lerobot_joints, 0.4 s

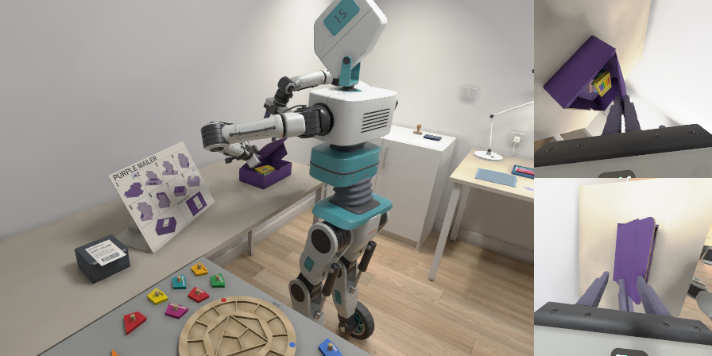R joints 107 12 -99 98 -93 77 -13, 481 24 250, 33 7 -94, -93 -16 -34, 66. L joints 75 59 -110 113 -78 -4 -81, 498 80 148, 51 -77 -38, 70 11 70, 7. Torso joints 392. Base. Camera -733 1110 734, 68 -61 -40, -65 -76 4
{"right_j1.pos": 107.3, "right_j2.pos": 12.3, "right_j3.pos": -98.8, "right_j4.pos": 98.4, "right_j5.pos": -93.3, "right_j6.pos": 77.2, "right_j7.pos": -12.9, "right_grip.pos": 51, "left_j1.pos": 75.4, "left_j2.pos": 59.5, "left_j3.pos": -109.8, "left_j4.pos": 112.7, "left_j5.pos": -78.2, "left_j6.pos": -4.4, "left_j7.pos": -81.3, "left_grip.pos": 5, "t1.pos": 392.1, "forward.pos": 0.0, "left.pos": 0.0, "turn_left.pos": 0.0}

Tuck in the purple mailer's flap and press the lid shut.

{"right_j1.pos": 104.3, "right_j2.pos": 11.4, "right_j3.pos": -102.3, "right_j4.pos": 104.1, "right_j5.pos": -98.8, "right_j6.pos": 75.2, "right_j7.pos": -5.2, "right_grip.pos": 51, "left_j1.pos": 76.5, "left_j2.pos": 58.9, "left_j3.pos": -113.4, "left_j4.pos": 113.1, "left_j5.pos": -75.9, "left_j6.pos": -8.5, "left_j7.pos": -86.4, "left_grip.pos": 0, "t1.pos": 391.9, "forward.pos": -0.2, "left.pos": -0.1, "turn_left.pos": 0.0}
